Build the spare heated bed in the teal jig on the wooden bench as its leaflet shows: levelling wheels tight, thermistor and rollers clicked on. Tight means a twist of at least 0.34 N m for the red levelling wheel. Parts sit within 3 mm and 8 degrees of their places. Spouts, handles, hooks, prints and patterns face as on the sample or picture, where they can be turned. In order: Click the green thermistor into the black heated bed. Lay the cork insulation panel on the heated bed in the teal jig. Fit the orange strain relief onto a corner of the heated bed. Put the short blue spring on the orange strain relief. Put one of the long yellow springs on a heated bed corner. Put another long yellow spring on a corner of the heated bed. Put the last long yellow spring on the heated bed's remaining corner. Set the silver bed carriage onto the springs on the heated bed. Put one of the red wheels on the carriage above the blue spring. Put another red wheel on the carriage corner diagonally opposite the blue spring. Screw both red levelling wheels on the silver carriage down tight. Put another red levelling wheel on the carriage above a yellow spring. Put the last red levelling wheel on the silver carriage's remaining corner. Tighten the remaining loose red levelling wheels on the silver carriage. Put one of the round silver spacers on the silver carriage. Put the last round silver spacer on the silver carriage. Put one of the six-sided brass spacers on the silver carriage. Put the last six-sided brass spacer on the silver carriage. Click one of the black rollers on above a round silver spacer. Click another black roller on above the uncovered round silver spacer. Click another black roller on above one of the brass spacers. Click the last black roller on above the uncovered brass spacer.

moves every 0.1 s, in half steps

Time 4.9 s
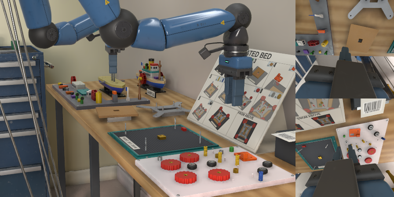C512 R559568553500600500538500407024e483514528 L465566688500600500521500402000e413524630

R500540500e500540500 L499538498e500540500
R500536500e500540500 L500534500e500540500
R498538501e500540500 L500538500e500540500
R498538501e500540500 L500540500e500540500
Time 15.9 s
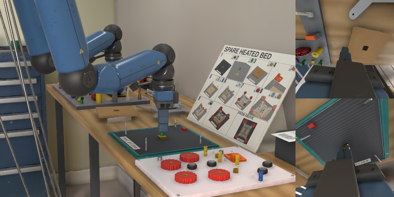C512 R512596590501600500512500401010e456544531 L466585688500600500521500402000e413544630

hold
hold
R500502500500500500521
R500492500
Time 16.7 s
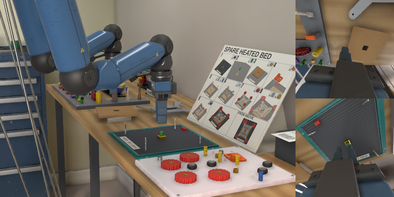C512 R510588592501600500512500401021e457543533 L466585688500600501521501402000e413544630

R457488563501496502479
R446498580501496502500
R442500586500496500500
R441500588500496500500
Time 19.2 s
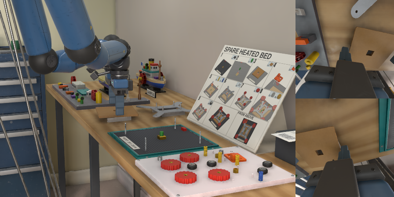C512 R475597645499600500521500402000e455528568 L465596688500600500521500402000e412544629

R498512507 L501516491
R497504510 L502506489
R497502510 L502502489
R498500507 L501500491
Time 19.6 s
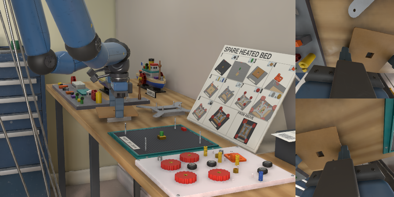C512 R474599646499600500521500402000e455526570 L465598686500600501521501402000e411545627

L500500496498502501500
hold
hold
hold
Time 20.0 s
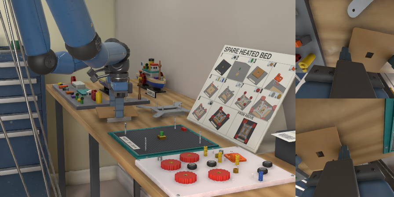C512 R474599647500600499521499402000e455526571 L465598686500600501520501402000e411545627

R500490504 L500492496
R500480504 L500482496
R499464503 L500466494
R502450499502500499500 L501452491
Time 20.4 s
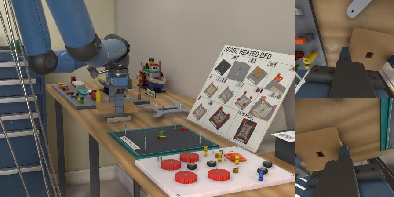C512 R474593646500600499520499402000e455526570 L465593686500600501520501402000e411545628

R508452488 L508454480498498501500
R517464472502498499500 L516466464
R529480453500496500500 L526482443497496499500
R538490437500496500500 L532494426497496499500
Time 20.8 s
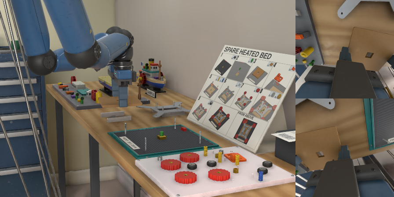C512 R479587638500600498522498403000e455531564 L470587677500600501523501403000e411545626

R544496428503494501500 L538498418498496501500
R546498423503494501500 L540498413498494501500
R545498421502494499500 L541500410497494499500
R545498421 L541500410497496499500
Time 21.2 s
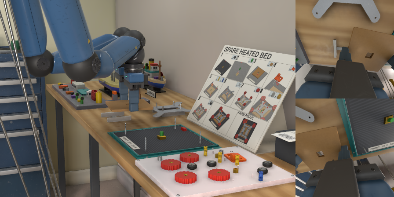C512 R490587620500600499526499404000e456538550 L478587659500600501527501404000e410545621

R547498421500496500500 L541498410497496499500
R547498421500494500500 L541500410497496499500
R545498421502494499500 L541500410497496499500
R547498421502494499500 L541498410497494499500
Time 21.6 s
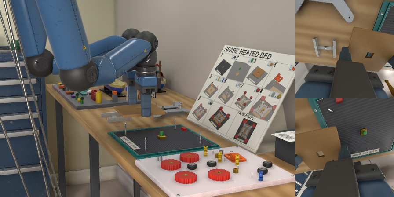C512 R500587602500600499530499405000e456542539 L487587641500600502530502405000e412545618

R547498421500494500500 L543498409497494499500
R545498421500494500500 L543498409497496499500
R546498423501494502500 L542498412496496500500
R545498426503494501500 L541498414496496500500
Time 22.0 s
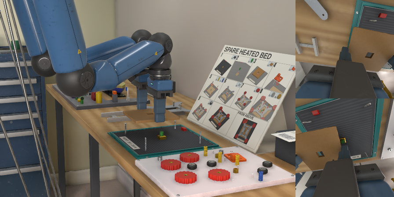C512 R511587584500600499534499406000e455544530 L496587622499600501534501406000e417545616

R541498431502496499500 L536498420497496499500
R533500441500496500500 L534498430497496497500
R527502453500496500500 L526502443497496497500
R520508467 L520508456
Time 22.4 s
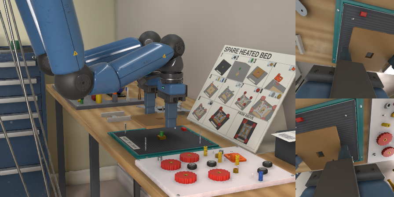C512 R518588571500600499537499407000e455545526 L502588609500600501538501407000e423543613

R510520481 L513520472
R504528494 L508528486497500499500
R500524500 L504524492
R497516503 L502514495
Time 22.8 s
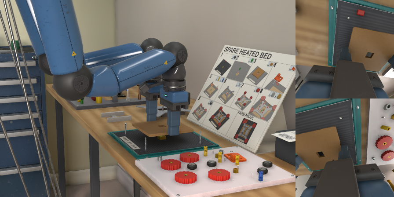C512 R519593569500600499537499407000e454545525 L503593607500600501538501407000e424543612

L502506495
hold
hold
R498506505 L503504497
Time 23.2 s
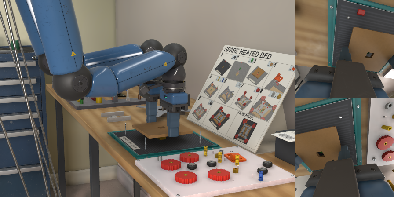C512 R519594569500600499537499407000e454545524 L503594607500600501538501407000e424543612

R498512505 L503512497497502499500
R497516503 L503516497
R497518503 L503516497
R497518503 L503516497
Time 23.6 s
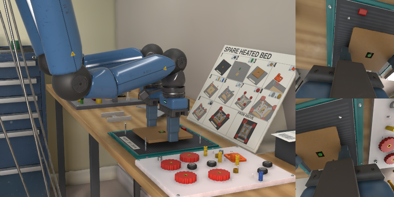C512 R519598569500600499537499407000e454545524 L503598607500600500537500407000e424543612

R497516503 L502516495
R498514505 L502514495
R500510504 L503510497
hold
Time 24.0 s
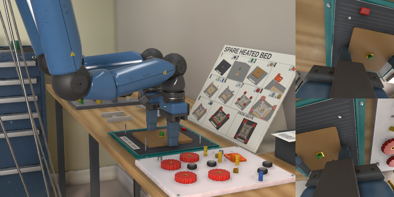C512 R519601569500600499537499407000e454545524 L503601607500600500537500407000e424543612

R498500505 L502500495
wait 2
R500498496 L499498503
R505492490 L495492510
R503474490 L495474510
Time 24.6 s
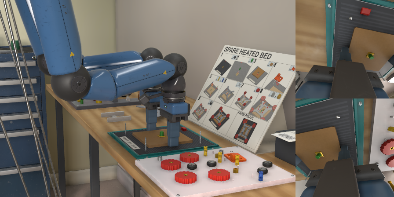C512 R519600568500600499537499407000e453545524 L503600608500600500537500407000e423543613

R500454496500502500500 L498454505
R503442497500506500500 L501442508
R507440495500512500500 L504440518
R510458492500522500500 L508458544
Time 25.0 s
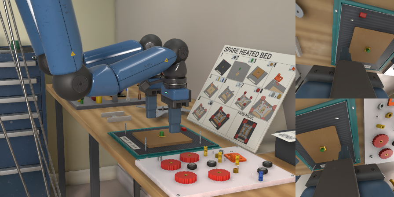C512 R520589567500600500533500405000e455545524 L503588611500600500537500407000e424543613

R512480487500532500527 L513480570
R514494486500538500500 L517496592
R514500486500538500500 L518500604501500502540
R514500486500536500500 L519500608502500499540
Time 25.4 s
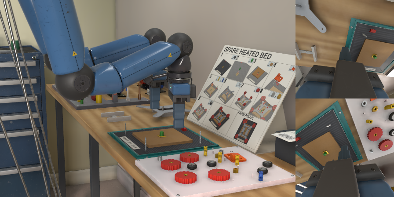C512 R523586564500600500506500400000e456545524 L506586630500600499537499407000e429541619

R516500486500536500500 L519500608502500499540
R516500486500538500500 L519500608502500499540
R516500486500538500500 L518500606502500499540
R516498486500536500500 L518500606500500500540
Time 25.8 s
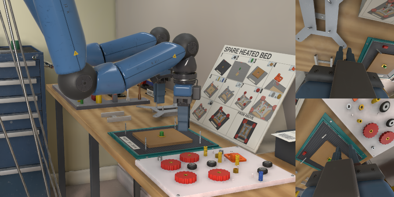C512 R527586561500600500477500403027e458544524 L510586654500600500537500407022e436538627

R514500486500536500500 L519498608500500500532
R514500486498538501500 L518498604
R514500486498538501500 L517500596
R514500486500536500500 L516500582
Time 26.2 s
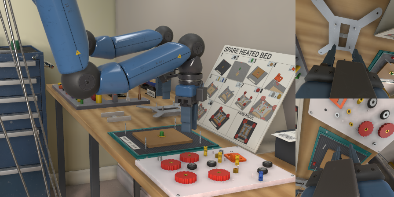C512 R530586558499600499450499413027e460544524 L514587677500600499537499407054e444530639

R516500486500536500500 L511498564
R516498486500536500500 L507498542
R514498486500536500500 L505498524
R514500486499538498500 L502498510
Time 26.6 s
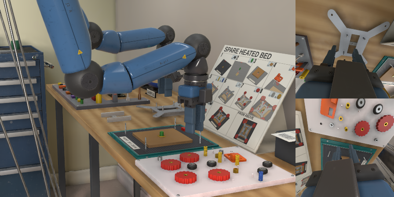C512 R533586555499600500428499431027e462543524 L516586688500600499537499407054e449525645

R515500484499538498500
R515500484500536500500
R514500486500536500500
R517500487500536500500 L500500500
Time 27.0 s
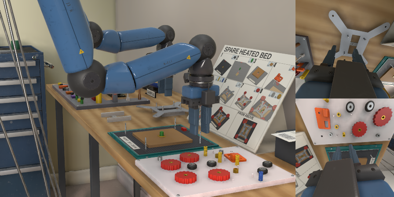C512 R537586552499600500411499454027e464543524 L516586688500600500537500407054e449525645

R517498487500536500500
R514498486500536500500
R513500484500538500500
R514500486500538500500
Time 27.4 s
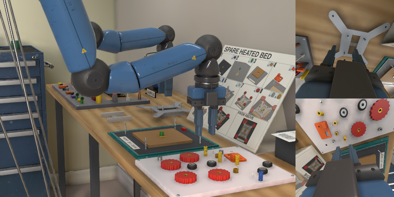C512 R540586549499600500402499482027e466542523 L516586688500600500537500407054e449525645

R514500486499536498500
R516500486499536498500
R516500486500536500500
R514498486500536500500
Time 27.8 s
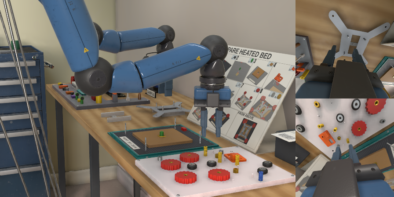C512 R544586545500600500401500510027e469542523 L516586688500600500537500407054e449525645

R514498486500538500500
R516500486500538500500
R516500486500536500500
R514500486500536500500
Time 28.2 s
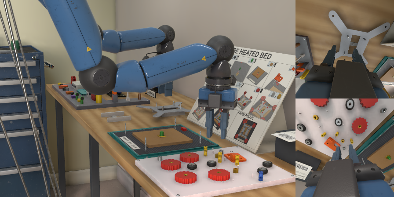C512 R547586542499600500408499538027e471541523 L516586688500600500537500407054e449525645

R514500486500536500500
R516500486500536500500
R516498486499536498500
R514498486499538498500
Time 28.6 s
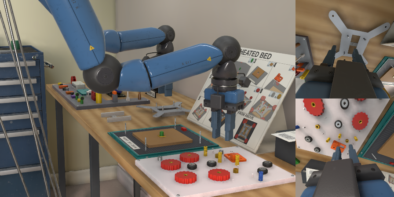C512 R551586539500600501422500563027e474540522 L516586688500600500537500407054e449525645

R513500484500538500500
R514500486500536500500
R516500486500536500500
R516500486500536500500
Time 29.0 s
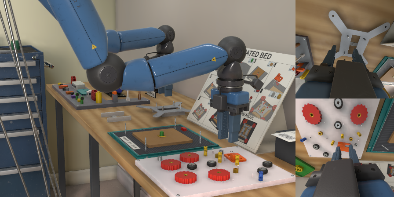C512 R554587536500600501444499583027e476539521 L516586688500600500537500407054e449525645

R514498486500534500500
R508498493500520500500
R502500499500506500500
R500500500
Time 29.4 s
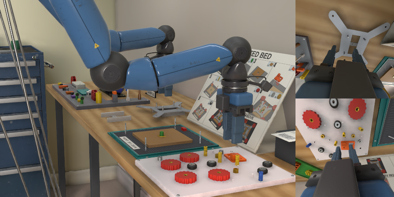C512 R556587534500600501458499591027e478538521 L516586688500600500537500407054e449525645

hold
hold
hold
R503498497500508500500
R504498494500514500500
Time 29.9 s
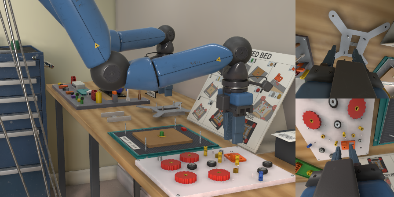C512 R557586534500600501461499592027e478538521 L516586688500600500537500407054e449525645

R503500497
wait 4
R499498498
hold
hold
hold
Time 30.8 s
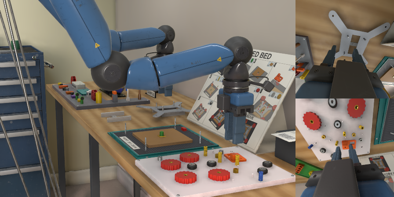C512 R557586533500600501463499593027e479538521 L516586688500600500537500407054e449525645

R498512501500502500500
R498526501
R500540500
R503546501497500499500
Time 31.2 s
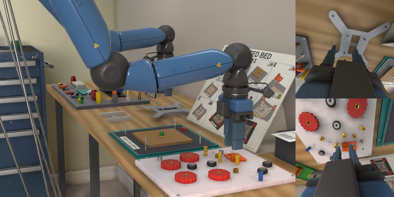C512 R557592533500600501464499593027e478538521 L516586688500600500537500407054e449525645

R500536500
R500522500
R500512500
hold
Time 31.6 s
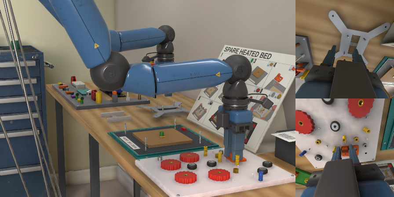C512 R557598533500600499464501593027e478538521 L516586688500600500537500407054e449525645

hold
R500498500500500500473
hold
hold
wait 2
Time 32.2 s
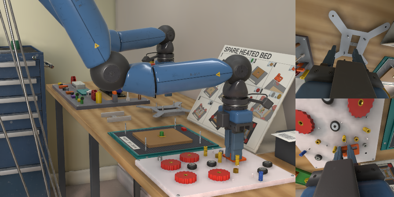C512 R557598534500600499464501593018e478538521 L516586688500600500537500407054e449525645

hold
hold
hold
R498488501
R498474501
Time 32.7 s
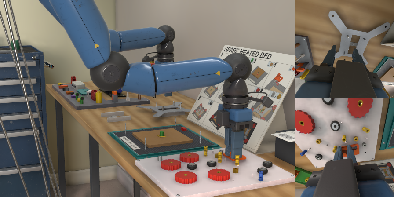C512 R557596534500600499464501593018e478538521 L516586688500600500537500407054e449525645

R499454503500496500500
R497444510500490500500
R492456520500480500500
R490474529501470502500
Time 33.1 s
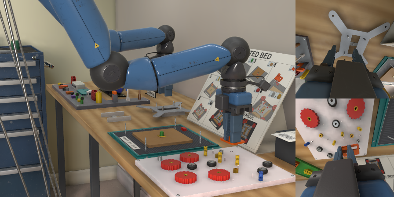C512 R556586537501600499454501589018e478538522 L516586688500600500537500407054e449525645

R491488533501464502500
R492496535500464500500
R489500534500464500500
R489500534500464500500
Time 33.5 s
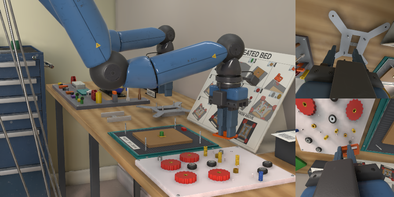C512 R554585544500600499431500572018e477538524 L516586688500600500537500407054e449525645

R489500534502464499500
R489500534502464499500
R489498534500464500500
R489498534500464500500
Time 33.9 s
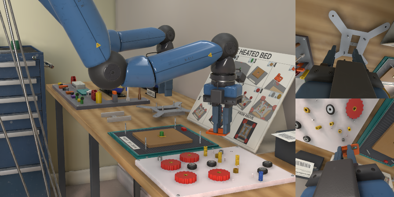C512 R551585552500600500413501550018e476538527 L516586688500600500537500407054e449525645

R489500534500464500500
R490500536500464500500
R489498534500464500500
R489498534500464500500
